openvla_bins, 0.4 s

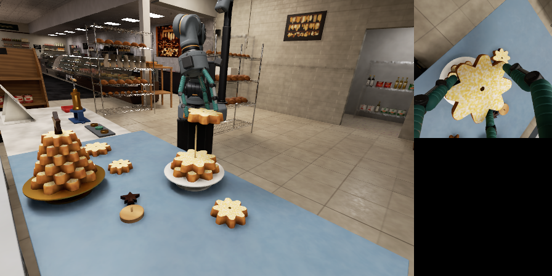R -11 -92 748, 21 98 6, 67 -10 -73, 105. Camera 1249, 6 -94 -33

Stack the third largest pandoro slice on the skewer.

113 129 135 127 136 131 207
